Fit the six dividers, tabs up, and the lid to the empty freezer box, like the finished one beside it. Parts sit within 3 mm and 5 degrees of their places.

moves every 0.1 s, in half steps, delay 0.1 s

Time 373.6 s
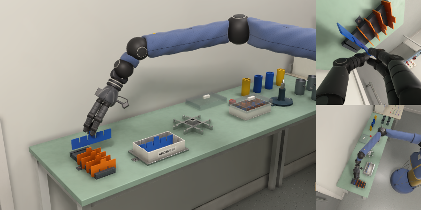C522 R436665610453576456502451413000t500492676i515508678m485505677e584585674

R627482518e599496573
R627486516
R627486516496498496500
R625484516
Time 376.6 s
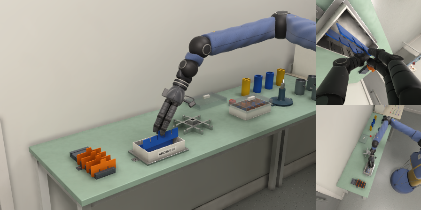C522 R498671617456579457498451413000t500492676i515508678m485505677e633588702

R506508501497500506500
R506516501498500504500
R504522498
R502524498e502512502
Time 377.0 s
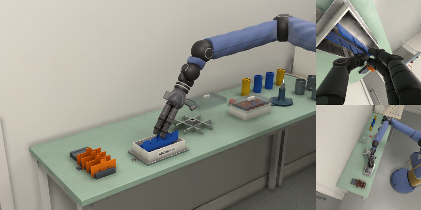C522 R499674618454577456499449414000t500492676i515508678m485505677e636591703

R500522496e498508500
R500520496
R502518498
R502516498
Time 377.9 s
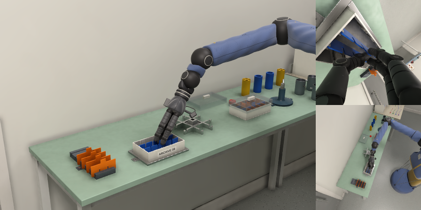C522 R499681618454577455499449414000t500492676i515508678m485505677e636594703

Rt500499500i500501500m500501500
R500494498t500498500i500502500m500502500
R500494496t500496500i500504500m500504500
R500490496t500495500i500505500m500505500
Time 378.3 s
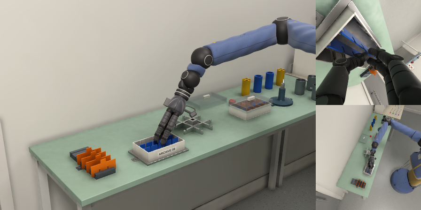C522 R499680618454577456499449414000t500491676i515509678m485506677e636594703

R500484498t500494500i500506500m500507500
R500476498m500506501
R502466496t500497500m500505501
R498454496
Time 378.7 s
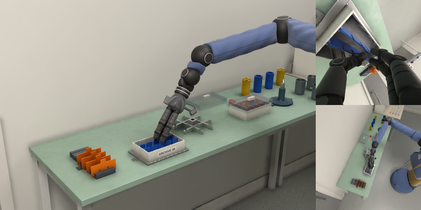C522 R499677618453577456499450414007t500484676i515515678m485513677e636593703

R485440494e490470497
R465434488500500498500e469460489
R430444478502500496500
R399464469505498494500
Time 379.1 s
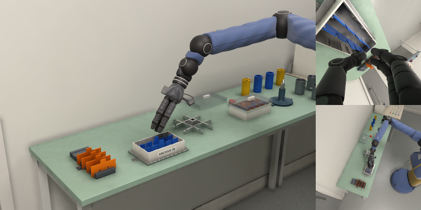C522 R495666617454577455499449414010t500483676i515516678m485515678e633586702

R381480465507498495500
R381496465506500497500
R383500465506500497500e387488431
R381502465506500497500e382486419
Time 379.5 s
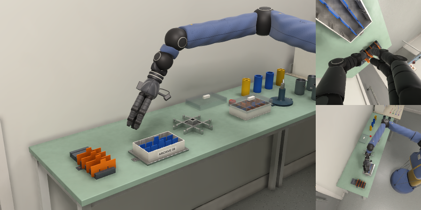C522 R471661611458580457498452412010t500483676i515516678m485515678e608582691

R381506465506500497500e385492411
R381514465506500499500e393500408
R389528468506500499500
R406546474506500499500
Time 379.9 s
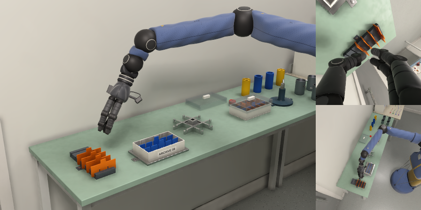C522 R445663604461583459498455411010t500483676i515516678m485515678e583579672

R441554484
R477558491
R498544500502502502500
R502530500
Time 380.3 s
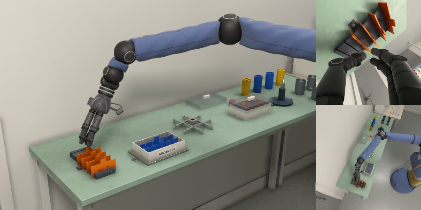C522 R431676600462584461498457410010t500483676i515516678m485515678e570586659

R502514496
R500504496
hold
hold
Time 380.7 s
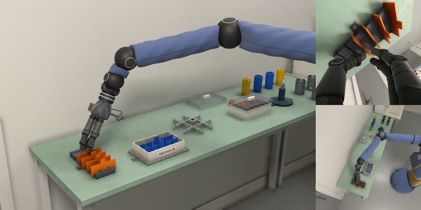C522 R431679600462584462497458410010t500483676i515516678m485515678e570587659

hold
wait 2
R502498498
hold
hold
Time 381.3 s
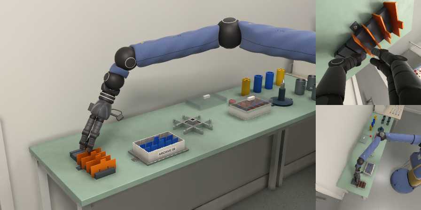C522 R431679601462584462497458409010t500483676i515516678m485515678e570587659

hold
R502500496t500504500i500495500m500495500
R502504496502500498500
Rt500504500m500495500
Rt500504500i500495500m500495500
Rt500504500i500495500m500495500
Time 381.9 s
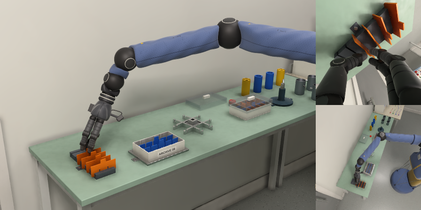C522 R431680600462585462497458409002t500487676i515511678m485511678e570587659

Rt500504500
Rt500502499i500498499m500498499
R500496496t500504498i500496498m500497498
R500488496t500504498m500497498
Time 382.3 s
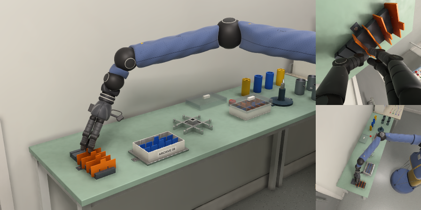C522 R431680601462585462497458409000t500490676i515508678m485507678e570587659

R502476498t500505498m500497499
R506458499500504500500
R512442499500512500500e513472513
R534436504500530500500i500496498e534476538
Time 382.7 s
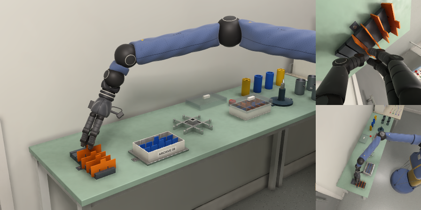C522 R432675601462585463496458409000t500491676i515508678m485505677e571585660

R557440508500550500500e554486558
R575456512498560500500e560492561
R579468513498562500500
R579478513500562498500
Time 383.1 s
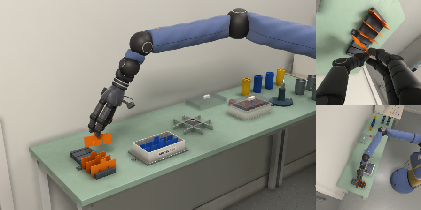C522 R442663603452584477467457416000t500491676i515508677m485505677e582580671

R579482513500562498500
R579486513500562498500t500503499e511482507
R581488513500562498500e502474498
R581488515500564498500e489474487
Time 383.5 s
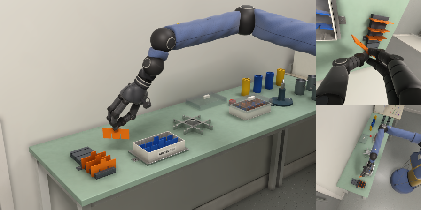C522 R460660607446584500432457441000t500491676i515508677m485505677e588577677

R579492515500564498500e480464476
R577500514500562498500e474432461
R571506512500560498500e472400447
R559520510500552496500e468406440
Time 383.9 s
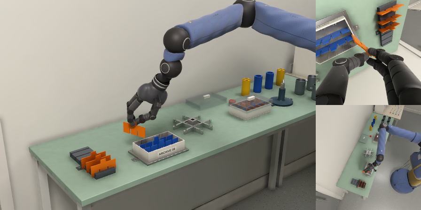C522 R478659611451584523413455479000t500491676i515508677m485505677e586567673

R545534509502540496500i500496499e468426440
R528536505502524496500e475448453
R512530501t500504498e484464466
R504516500500504498500e492482483
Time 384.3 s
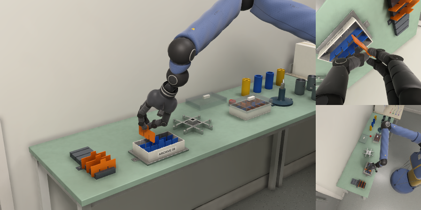C522 R488665613461584536410456505000t500491676i515508678m485505677e580550661

Re498500498
hold
hold
hold
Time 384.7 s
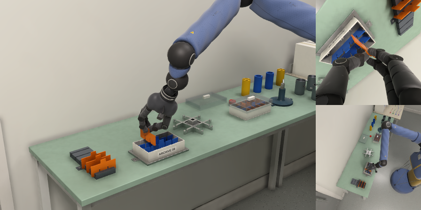C522 R488668614462585537410457507000t500491676i515507678m485505677e579547659

hold
R500498496
R500498496
R500498496t500504499
hold
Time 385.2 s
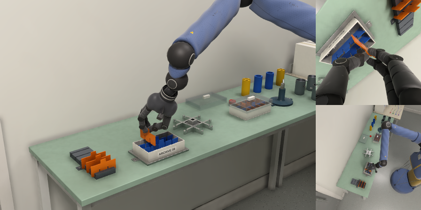C522 R488668614462585537410457507000t500491676i515507678m485505677e579547659

hold
R503500492500498502500i500495498m500497499
R505506490
R502508496494500497500
